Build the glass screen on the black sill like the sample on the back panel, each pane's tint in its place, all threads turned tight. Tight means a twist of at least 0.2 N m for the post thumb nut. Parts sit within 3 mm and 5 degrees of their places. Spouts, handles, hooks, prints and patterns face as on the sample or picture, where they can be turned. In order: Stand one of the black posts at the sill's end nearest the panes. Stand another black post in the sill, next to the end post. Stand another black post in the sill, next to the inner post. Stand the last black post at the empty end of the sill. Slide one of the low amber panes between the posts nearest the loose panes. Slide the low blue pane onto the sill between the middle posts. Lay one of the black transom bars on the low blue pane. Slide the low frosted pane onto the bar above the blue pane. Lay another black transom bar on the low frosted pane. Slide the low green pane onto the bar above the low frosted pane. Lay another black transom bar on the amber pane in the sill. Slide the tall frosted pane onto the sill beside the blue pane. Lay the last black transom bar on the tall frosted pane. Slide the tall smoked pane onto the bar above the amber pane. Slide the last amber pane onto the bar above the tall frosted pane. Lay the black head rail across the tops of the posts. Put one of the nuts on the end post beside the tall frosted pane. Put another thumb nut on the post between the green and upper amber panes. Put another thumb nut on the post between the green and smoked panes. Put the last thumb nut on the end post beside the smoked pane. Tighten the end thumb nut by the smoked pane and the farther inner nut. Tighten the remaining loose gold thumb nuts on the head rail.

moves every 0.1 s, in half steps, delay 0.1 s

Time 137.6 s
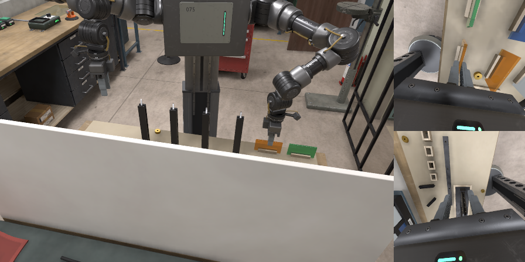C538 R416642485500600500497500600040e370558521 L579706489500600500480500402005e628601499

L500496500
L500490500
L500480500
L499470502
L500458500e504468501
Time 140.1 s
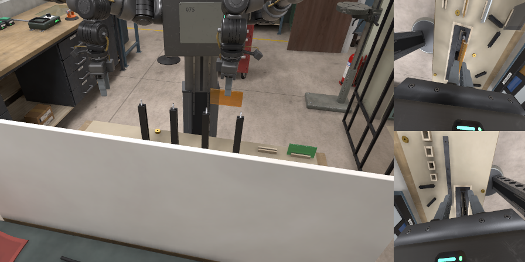C538 R416642485500600500497500600040e370558521 L526633469500600500480500402005e581547493

hold
hold
L500508500500502500500
L500520500
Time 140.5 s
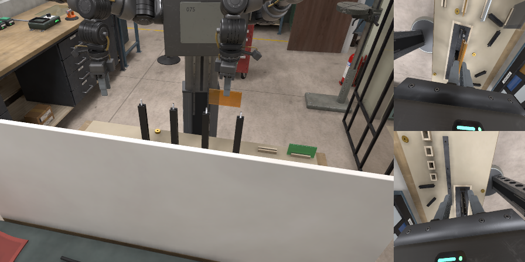C538 R417642485500600500497500600040e370558521 L526634469500600500480500402005e581547493

L502532501
L502538501
L502538501
L502536501
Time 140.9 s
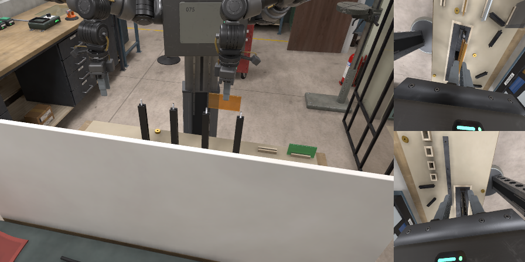C538 R416642485500600500497500600040e370558521 L526639469500600500480500402005e581551491

L502530501
L500526500
L500522500
L500520500
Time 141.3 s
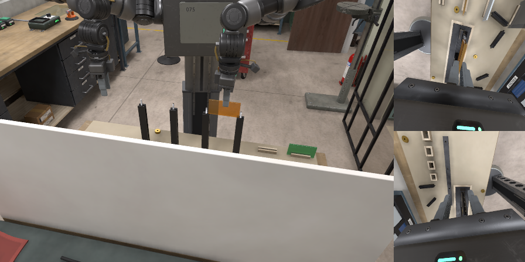C538 R416642485500600500497500600040e370558521 L526645469500600500480500402005e581555489

Le498502499
hold
hold
hold
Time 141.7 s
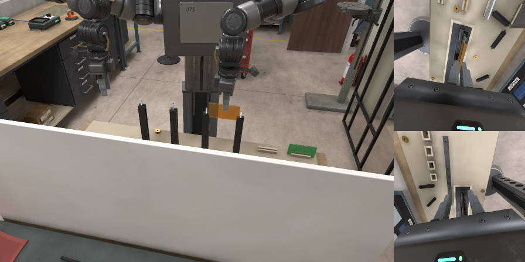C538 R416642485500600500497500600040e370558521 L526648469500600500480500402005e580556489

L502516501
L502536501
L502562501
L500578500
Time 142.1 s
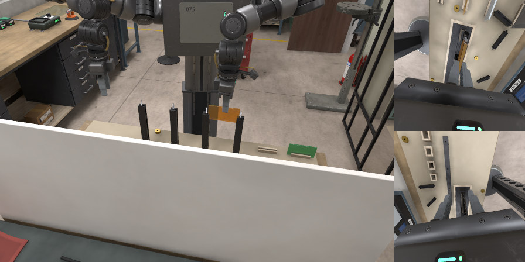C538 R416642486500600500497500600040e370558521 L526652469500600500480500402005e580558488

L500590500
L500592500e486564482
L500590500e487562485
L499588502497500500500e490558487
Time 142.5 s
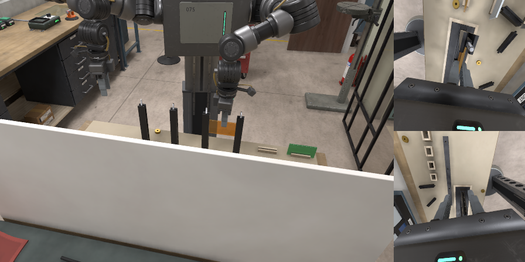C538 R416642485500600500497500600040e370558521 L526669469500600500480500402005e579569484

L500578500490500503500e497552490
L500570500485500503500
L500564500482500504500
L501562498485500503500
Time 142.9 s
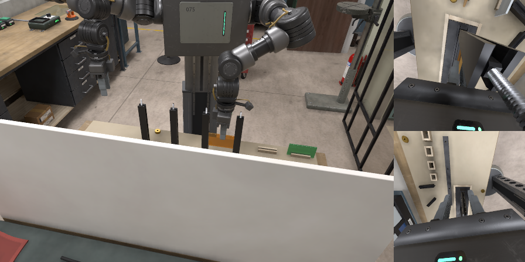C538 R416642485500600500497500600040e370558521 L526684469499600494480494402005e577580482

L500552497
L501540496493500502500
L500528497
L500520497
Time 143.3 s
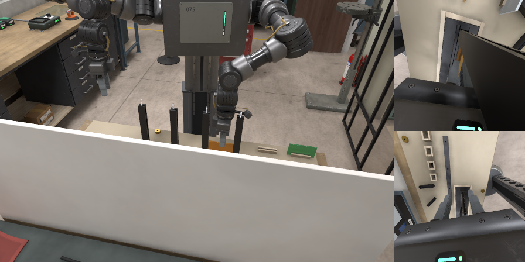C538 R416642485500600500497500600040e370558521 L526693470498599490480490403006e577588481

L500510497
L500504497
hold
hold
L500502497497500500519
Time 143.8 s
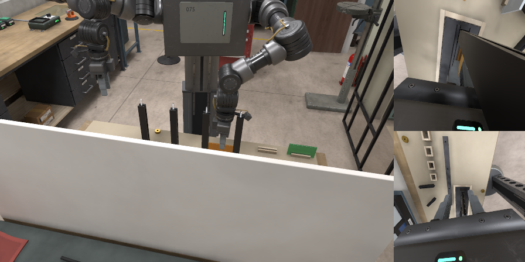C538 R416642486500600500497500600040e370558521 L526695470498599489480489403006e577590481

hold
hold
hold
L500490500
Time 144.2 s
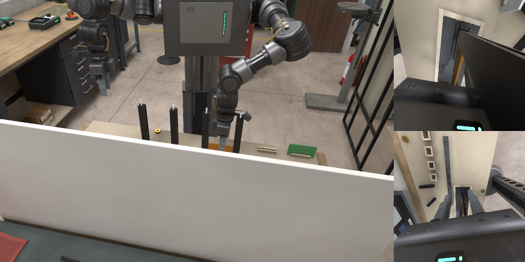C538 R416642485500600500497500600040e370558521 L526695469498599489480488403025e577590481

L502472501
L500444500506500499500
L500416503515500497500e501432506
L500394500519500495500e500414510
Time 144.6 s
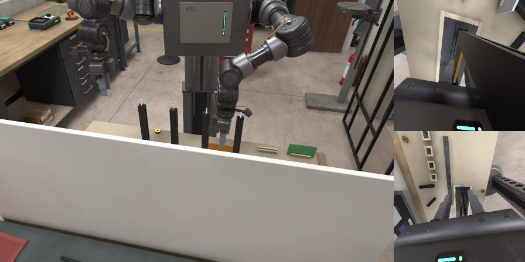C538 R416642485500600500497500600040e370558521 L526688469498600490480490403025e578587481

L499380502515500497500e502410514
L502376501510500497500e508412519
L502374501e513412523
L511378499e519414528
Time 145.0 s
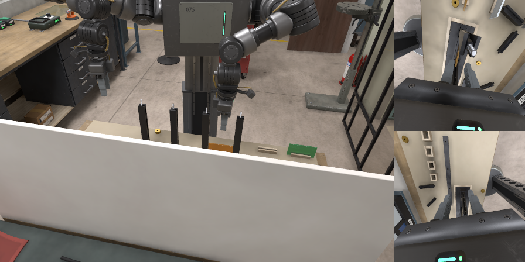C538 R416642485500600500497500600040e370558521 L526666469500600499480499402025e578571484

L522380497e531416532
L550404491500500500511e549434531
L582440486e572460528
L610484482e588488523
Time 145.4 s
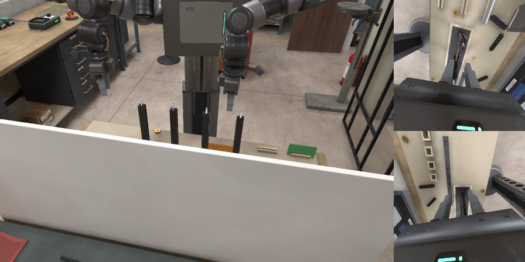C538 R416642485500600500497500600040e370558521 L532645468500600499480499402027e584555490

L619520481
L614544480
L606562481
L598572482
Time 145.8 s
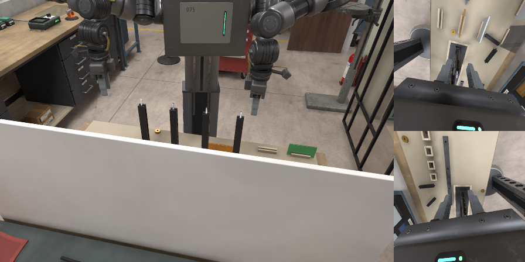C538 R417642485500600500497500600040e370558522 L553649465500600499480499402036e601556493

L596576484
L595578485e558550510
L595578485e550546511
L594578484500500500500
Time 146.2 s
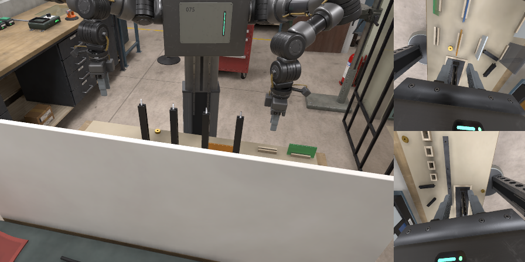C538 R416642485500600500497500600040e370558522 L572664461500600500480500402036e614566495

L594578484e550560514
L594578484e555572517
L596580484e549570518
L594578484e544566519
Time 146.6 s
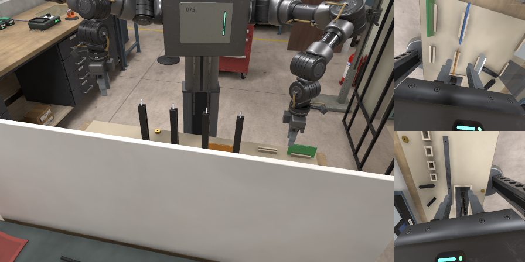C538 R416642485500600500497500600040e370558522 L589679458500600500480500402036e624577497

L591574485e535560517
L574562489e525548514
L556546493e513536510
L532526495
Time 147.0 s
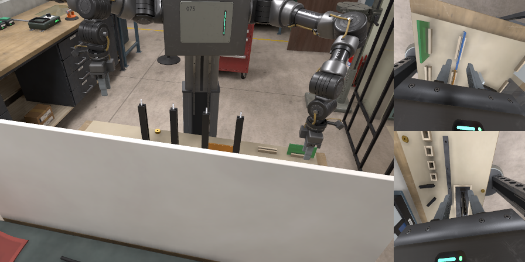C538 R417642485500600500497500600040e370558521 L606692456500600500480500402036e630588500

L514510495
hold
hold
hold
L499514502
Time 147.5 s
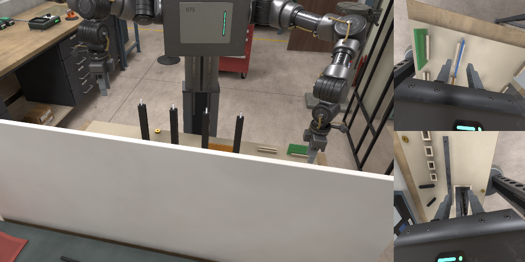C538 R416642485500600500497500600040e370558521 L608695455500600500480500402036e631591501

L499530502
L499544502
L500548500
L502544501
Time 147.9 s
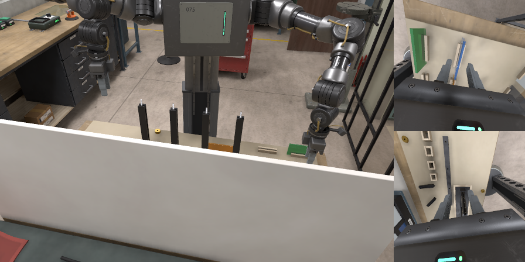C538 R416642485500600500497500600040e370558521 L608699455500600500480500402036e630594500

L502532501
L500518500
hold
hold
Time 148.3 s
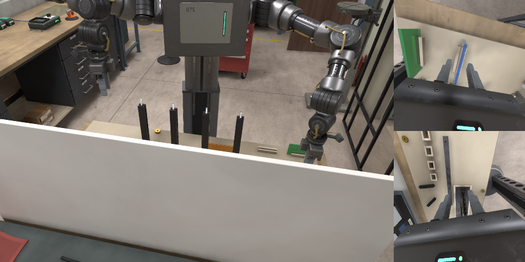C538 R416642485500600500497500600040e370558521 L608706455500600500480500402036e629599500

L499498502500500500464
hold
hold
hold
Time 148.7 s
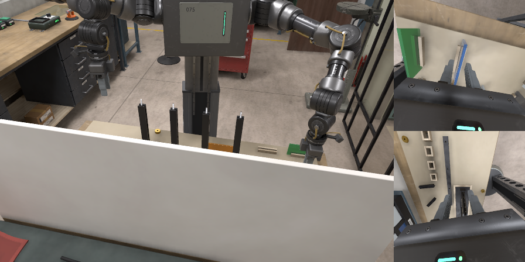C538 R416642485500600500497500600040e370558521 L608706455500600500480500402019e629599500

L500500500
hold
hold
L500494500
L500486500
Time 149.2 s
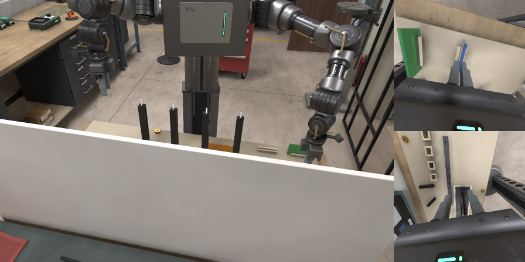C538 R416642485500600500497500600040e370558521 L608706455500600500480500402005e629599500

L500474500
L500464500
L500450500
L496438502
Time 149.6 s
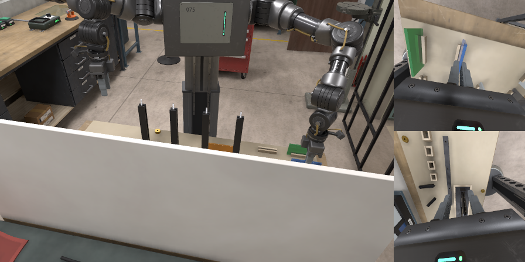C538 R416642485500600500497500600040e370558521 L608701455500600500480500402005e630596500

L478422508e509444507
L454412520
L428412530
L412418538
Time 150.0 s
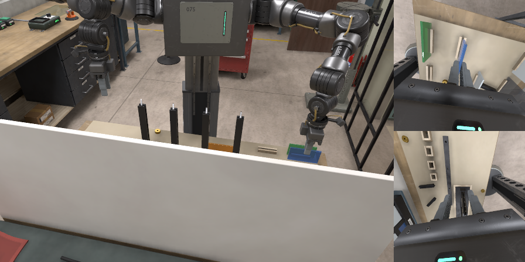C538 R417642485500600500497500600040e370558521 L603686457500600499480499402005e632587502

L402424541
L400426541e467452484
L400430541e459450481
L398428542
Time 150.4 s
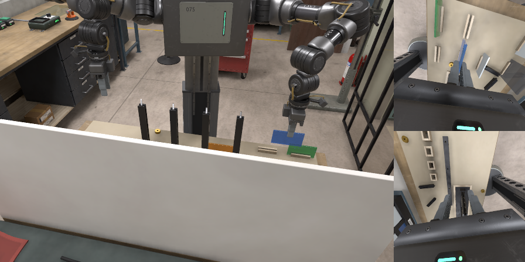C538 R416642485500600500497500600040e370558521 L585672465500600499480499402005e629578501

L396430543
L397430541e433440478
L396430538e425426482
L399428535e421428487
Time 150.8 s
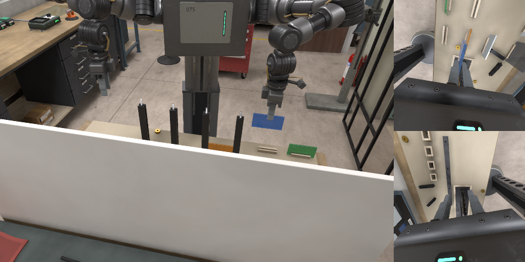C538 R416642485500600500497500600040e370558521 L566659473500600499480499402005e619568497

L395430527e419440487
L392432518
L391434506
L389440499
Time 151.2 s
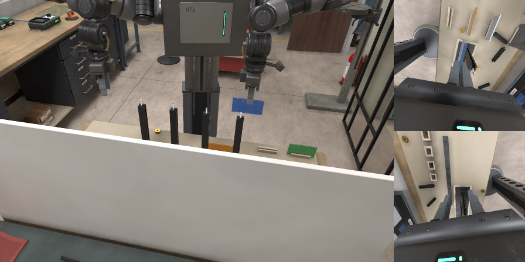C538 R416642485500600500497500600040e370558521 L546645477500600500480500402005e603556494

L384448496
L381456496
L378468497e383480497
L374478496e376474510
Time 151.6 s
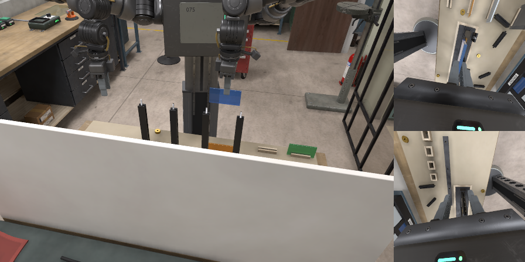C538 R416642485500600500497500600040e370558521 L524636477500600500480500402005e584550492

L378488497e375476517
L387494495e385490517
L408496497e411500514
L438498498
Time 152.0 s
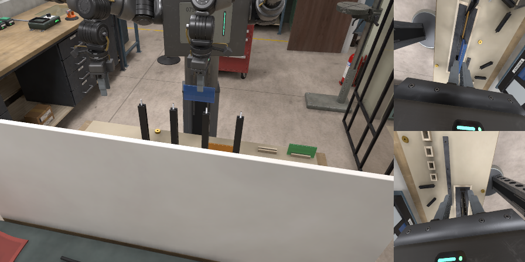C538 R416642485500600500497500600040e370558521 L501634476500600500480500402005e560546494

L470498499
hold
hold
L503500500
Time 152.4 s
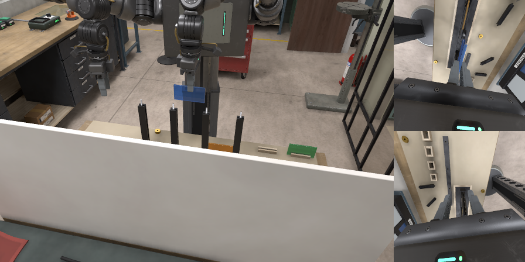C538 R416642485500600500497500600040e370558522 L495633476500600500480500402005e552547496

L500500500
L500504500
L500514500
L503526500
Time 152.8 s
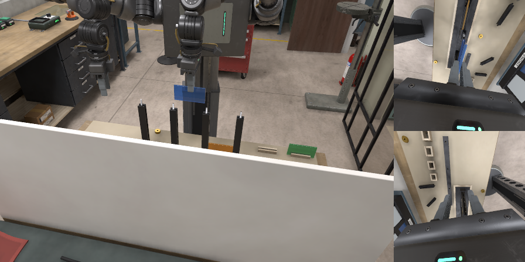C538 R416642485500600500497500600040e370558521 L495634476500600500480500402005e552547496

L503536500
L502538501
L500538500
L500534500
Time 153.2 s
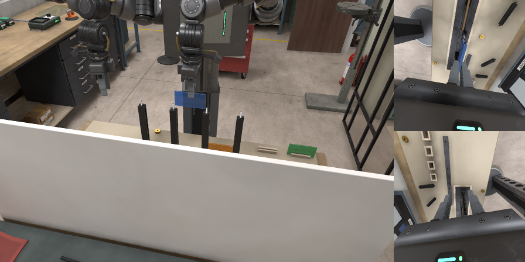C538 R416642485500600500497500600040e370558522 L495641476500600500480500402005e552551494

L500528500
L500524503
L502520501
L502516501
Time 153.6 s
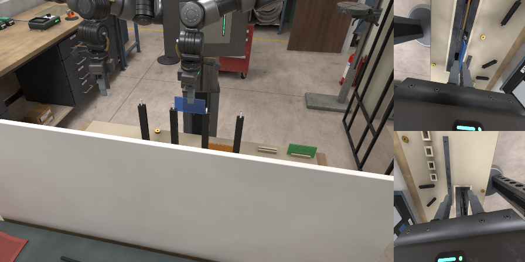C538 R416642485500600500497500600040e370558522 L495646476500600500480500402005e552555492

hold
hold
hold
L500514500
L500534500
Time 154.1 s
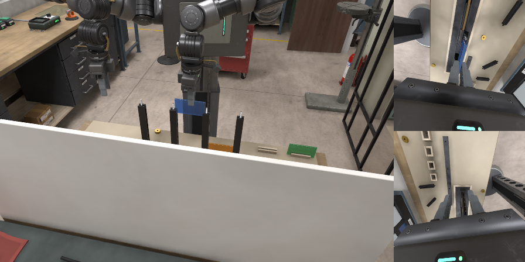C538 R416642485500600500497500600040e370558522 L495648476500600500480500402005e552556491

L502562501
L502578501e487550485
L500590500e484556485
L500592500
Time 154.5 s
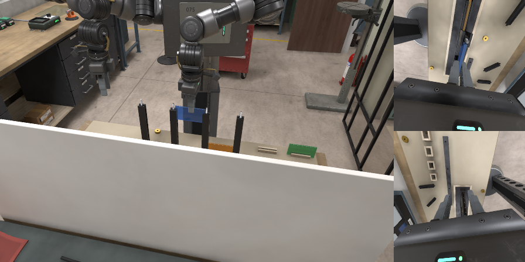C538 R416642485500600500497500600040e370558522 L495658476500600500480500402005e551563489

L500592500
L502588501497500500500
L502580501492500501500
L500568500485500503500
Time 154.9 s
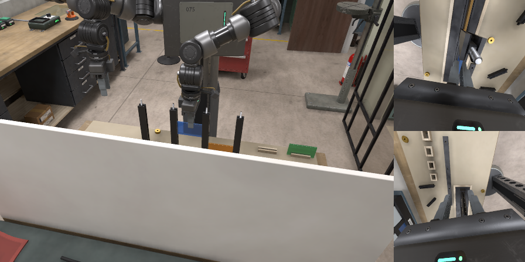C538 R416642485500600500497500600040e370558521 L495675476500600500480500402005e548575486

L500562500482500504500
L501560498485500503500
L500552497489500501500e501548496
L500540497e504542495
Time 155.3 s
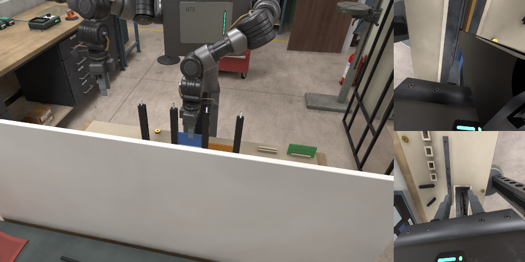C538 R416642486500600500497500600040e370558521 L495688476499600491480491402006e547584485

L500528497e506538495
L501520498e505530496
L500512497496500502500
hold
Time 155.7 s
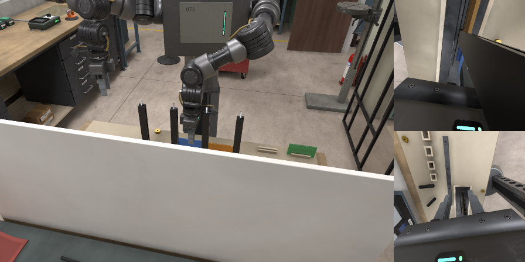C538 R416642485500600500497500600040e370558521 L495695476498599490480489403006e547592485

hold
hold
L500504497498500499519
hold
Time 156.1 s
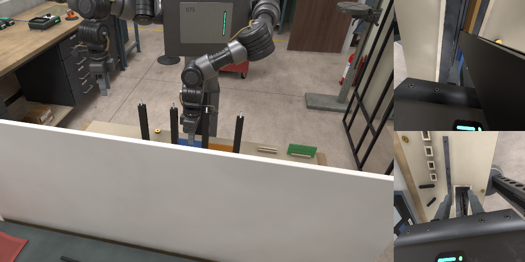C538 R416642486500600500497500600040e370558522 L495695476498599489480489403006e548593485

hold
hold
R504504495498502499504 L500488503
R512516484498508499500 L502472501
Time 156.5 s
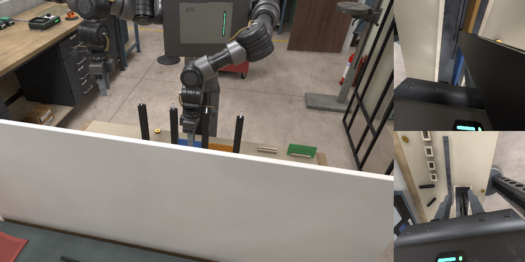C538 R416642485500600500497500600040e370558522 L495695475499599489480489403025e547593485

R523534467500516500500 L502444501506500499500
R535552449502524501500 L501418498514500498500
R546566432500530500500 L501396498520500498500
R552574424500536500500 L500384500517500498500e509418507
